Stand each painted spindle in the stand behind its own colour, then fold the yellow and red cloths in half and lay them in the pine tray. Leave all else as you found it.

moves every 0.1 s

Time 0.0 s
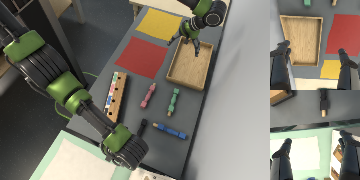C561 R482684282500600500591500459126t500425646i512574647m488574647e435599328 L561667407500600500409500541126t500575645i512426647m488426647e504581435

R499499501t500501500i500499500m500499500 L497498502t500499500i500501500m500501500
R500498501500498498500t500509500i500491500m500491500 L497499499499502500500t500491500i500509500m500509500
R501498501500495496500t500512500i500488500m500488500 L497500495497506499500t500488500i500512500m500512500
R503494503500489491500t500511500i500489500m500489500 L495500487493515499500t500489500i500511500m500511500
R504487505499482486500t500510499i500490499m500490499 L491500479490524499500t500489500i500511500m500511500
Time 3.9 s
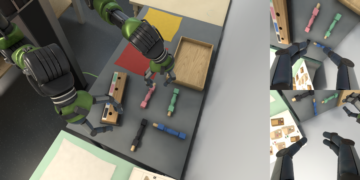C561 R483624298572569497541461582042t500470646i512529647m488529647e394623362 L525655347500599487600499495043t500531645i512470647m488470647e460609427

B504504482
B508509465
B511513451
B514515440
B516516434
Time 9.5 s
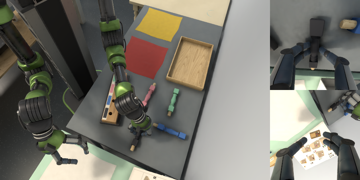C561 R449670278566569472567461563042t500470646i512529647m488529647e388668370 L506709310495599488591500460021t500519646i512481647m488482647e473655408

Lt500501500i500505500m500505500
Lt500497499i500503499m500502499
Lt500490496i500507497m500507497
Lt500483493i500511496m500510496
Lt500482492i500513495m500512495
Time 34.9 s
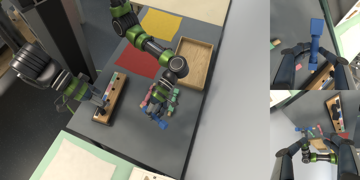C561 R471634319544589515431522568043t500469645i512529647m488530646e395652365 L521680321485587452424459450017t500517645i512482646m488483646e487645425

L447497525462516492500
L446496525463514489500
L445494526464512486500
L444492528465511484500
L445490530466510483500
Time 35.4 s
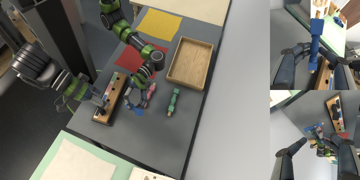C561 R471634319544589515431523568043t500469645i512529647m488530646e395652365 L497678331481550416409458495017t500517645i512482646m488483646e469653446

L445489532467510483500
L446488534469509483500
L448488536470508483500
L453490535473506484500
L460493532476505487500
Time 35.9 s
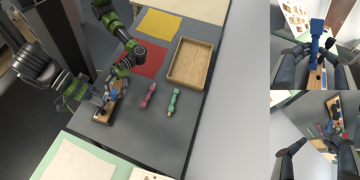C561 R471634319544589515431523568043t500469645i512529647m488530646e395652365 L477673343479518404403483518017t500517645i512482646m488483646e455653465

L471502525482504490500
L480510517488503493500
L489515510
L494515505
R499499501 L498510502499501500500
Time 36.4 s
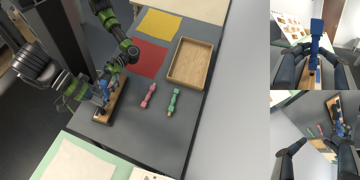C561 R471634319544589515431522568043t500469645i512529647m488530646e395652365 L466676351475500403403499525017t500517645i512482646m488483646e452652471

L499505501
hold
hold
hold
L500501501
L500502500499499500500
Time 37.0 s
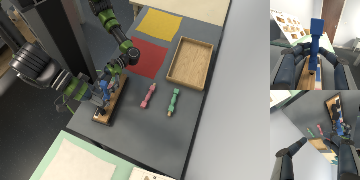C561 R471634319544589515431523568043t500469645i512529647m488530646e395652365 L466677351475499403403499525017t500517645i512482646m488483646e452652470

L500504500
L499505500
L499505500
L499505501
L500506501
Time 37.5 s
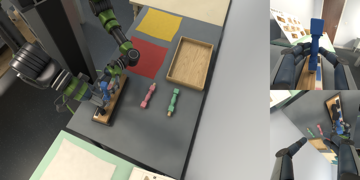C561 R471634319544589515431523568043t500469645i512529647m488530646e395652365 L466679351476499403403499524017t500517645i512482646m488483646e453652470

L500507501
L500507501
L499506501
L499506501
L499507500
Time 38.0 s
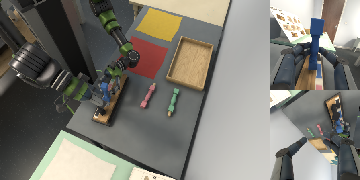C561 R471634319544589515431523568043t500469645i512529647m488530646e395652365 L466682351476499403403499524017t500517645i512482646m488483646e453652469

L500507500
L500507500
L500507501
hold
hold
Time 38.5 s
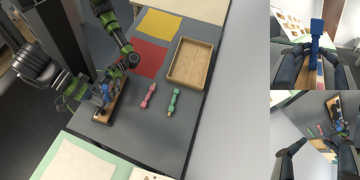C561 R471634319544589515431523568043t500469645i512529647m488530646e395652365 L466685351476498403403499524017t500517645i512482646m488483646e454652468

hold
Lt500489496i500511496m500511496
Lt500496499i500504499m500504499
Lt500501500i500499500m500499500
Lt500502500i500498500m500498500
Lt500503500i500497500m500497500
Lt500503500i500496500m500496500
Lt500507500i500494500m500494500
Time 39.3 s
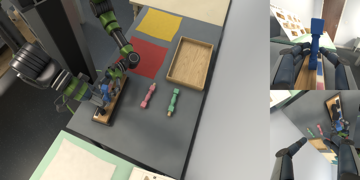C561 R471634319544589515431523568043t500469645i512529647m488530646e395652365 L466685351476499403403499524024t500521645i512479646m488480646e454652468

hold
hold
Lm500498500
hold
hold
L502499508
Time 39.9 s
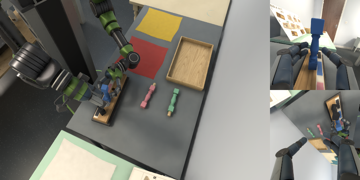C561 R471634319544589515431523568043t500469645i512529647m488530646e395652365 L466685351476499403403499524035t500527645i512474646m488474646e454652468

L505497515500500499500
L511495524499499497500
R500500502 L519494526497497494500
R504505504501499501500 L532495519495494487500
R510511507502499503500 L546495508492491480500t500504500i500496500m500496500
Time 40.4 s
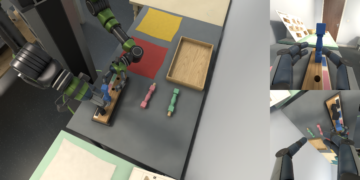C561 R471634319544589515430522568043t500469645i512529647m488530646e395652365 L472684359478498402403506522035t500527645i512474646m488474646e449652470

R521524514504498507500 L558496497491489472500
R531536521504496510500 L567497491490488467500i500497500
R539547528504495514500 L571497490491489464500
R542553533502495515500 L573497490492490462500
R545556536499495515500 L573496492495491460500
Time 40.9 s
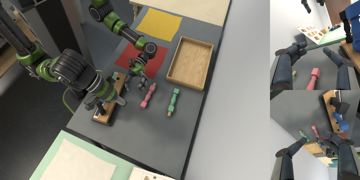C561 R484649328529593522425507565043t500469645i512529647m488530646e399652367 L500683356490491401414551504043t500531645i512471646m488470646e455653461

R546556537497494514500 L573496494497493459500
R548555537494493512500 L572496496500495459500
R548554537492493511500 L572496497502497459500
R547553539490492509500 L572496497505498458500
R546553541489491507500 L572496497508500458500
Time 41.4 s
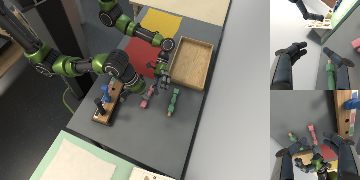C561 R505675345507599515418497557043t500469645i512529647m488530646e408650370 L534681354492497400464593500043t500531645i512470646m488470646e468653452

R542552543488490505500 L571496497511501459500
R537551543488489504500 L568495497512502461500
R527548535490491503500 L560495498511503466500
R517544526493493501500 L550495499510503472500
R508535514496496500500 L535496500507502480500
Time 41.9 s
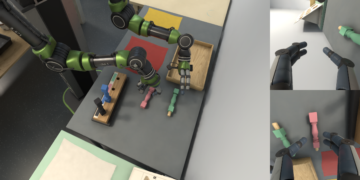C561 R518696359499600501411499546043t500469645i512529647m488530646e417648374 L560681354491516402513598515043t500531645i512470646m488470646e484650445

R502524506 L523496500505501486500
R500513501 L511497500
L504498500501500496500
hold
hold
hold
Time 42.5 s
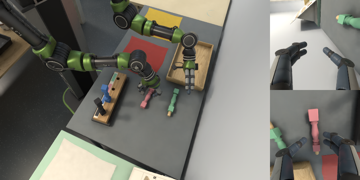C561 R519701360500600500411500545043t500469645i512529647m488530646e417648375 L565680354492520402523596517043t500531645i512470646m488470646e487649443

hold
R498499500
L498499499
R498499499
L498499499
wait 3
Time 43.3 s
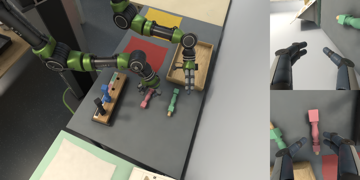C561 R519701360500600500411500545043t500469645i512529647m488530646e416648375 L564680353492520402523596517043t500531645i512470646m488470646e487649443

R498506500
R498512500
R498518500
R498518500t500504500i500496500m500496500
R498516500i500495500m500495500
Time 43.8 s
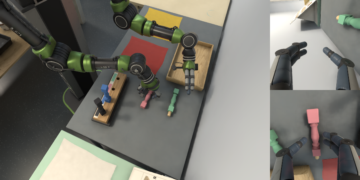C561 R518707360500600500411500545039t500471645i512528647m488528646e416648375 L564680353492520402523596517043t500531645i512470646m488470646e487649443

R498512500t500505500i500495500
Rt500504500i500495500m500495500
Rt500504500i500495500m500495500
Rt500504500i500495500m500495500
Rt500504500i500495500m500495500
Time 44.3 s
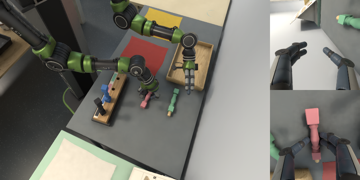C561 R518709360500600500411500545026t500477645i512520647m488521646e416648375 L564680353492520402523596517043t500531645i512470646m488470646e487649443

Rt500504500i500495500m500495500
Rt500504500i500495500m500495500
Rt500502500i500495500m500495500
Rt500499500i500500499m500495500
Rt500504499i500496499m500498499
Rt500511496i500492497m500494497
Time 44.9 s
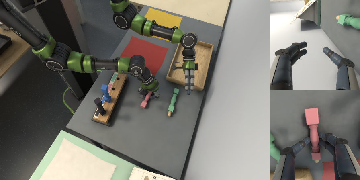C561 R518709360500600500411500545019t500479646i512517647m488515647e416648375 L564680353492520402523596517043t500531645i512470646m488470646e487649443

Rt500517494i500488496m500491496
Rt500513495i500490496m500492497
Rt500511496
hold
R499495500
R499488500
R497479501498500499500
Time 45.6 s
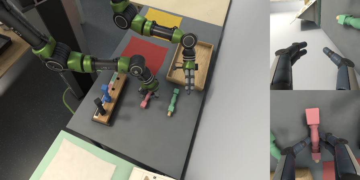C561 R518708360500600500411500545017t500481645i512517646m488515646e416648375 L564680353492520402523596517043t500531645i512470646m488470646e487649443

R494471502495498499500
R488468504488495497500
R479471506478491495500
R471474508469487493500t500513495i500489496m500491496
R466474509462484492500t500514495i500487496m500489496 L498498500
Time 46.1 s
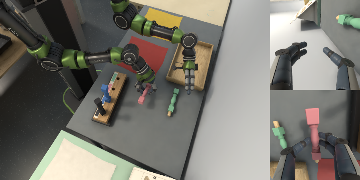C561 R513697361506598479408513536017t500481645i512516646m488515646e407651378 L565680353492520402523596517043t500531645i512470646m488470646e487649443

R464471509458482491500t500516494i500486495m500488496
R465468509456480491500
R465467510456479491500
R465468510455477493500
R462471510455477495500
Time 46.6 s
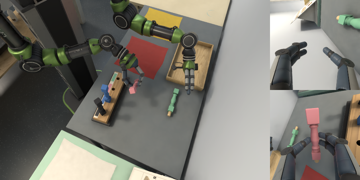C561 R499683363530567432407535493017t500482645i512516647m488515646e382653377 L564680353492520402523596517043t500531645i512470646m488470646e487649443

R457474509455476497500
R452476508456477499500
R447478507457477500500
R447482506461479501500
R452487505466481502500
